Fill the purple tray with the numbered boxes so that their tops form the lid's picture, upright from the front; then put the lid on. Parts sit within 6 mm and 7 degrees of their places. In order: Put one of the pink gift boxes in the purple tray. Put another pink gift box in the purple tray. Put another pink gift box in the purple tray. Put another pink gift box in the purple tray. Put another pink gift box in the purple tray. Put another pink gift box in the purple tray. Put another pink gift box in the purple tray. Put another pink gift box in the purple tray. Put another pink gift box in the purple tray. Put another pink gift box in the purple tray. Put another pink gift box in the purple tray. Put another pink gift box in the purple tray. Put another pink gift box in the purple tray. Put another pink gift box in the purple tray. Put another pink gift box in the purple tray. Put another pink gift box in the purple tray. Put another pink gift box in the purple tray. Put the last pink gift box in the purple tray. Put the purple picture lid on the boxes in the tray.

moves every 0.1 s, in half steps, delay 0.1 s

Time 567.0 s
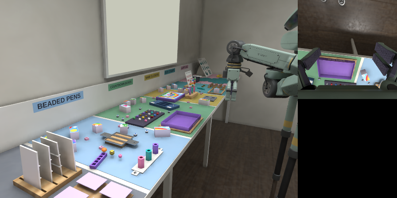C514 R601559499500600500464500407120e666522441

hold
B504498498
B514494493
B528489487
B541483481
B549479478
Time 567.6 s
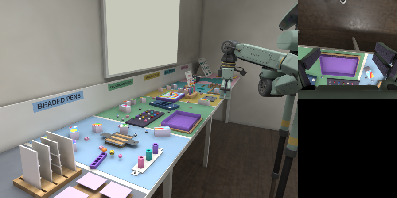C514 R595558508500600500461500408120e660522446

B553477476
B552477475
B547480478
B540483481
B528488487
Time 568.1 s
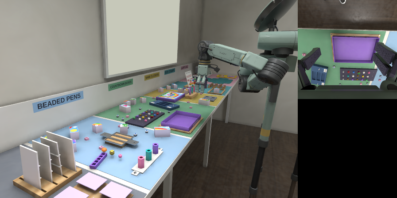C514 R575559542500600500453500412120e634522474

B514494493
hold
hold
hold
hold
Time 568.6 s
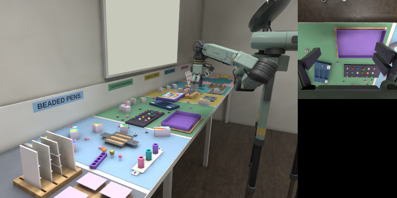C514 R572558548500600500452500412120e628522482

hold
hold
R498500514
R495500532
R493500556
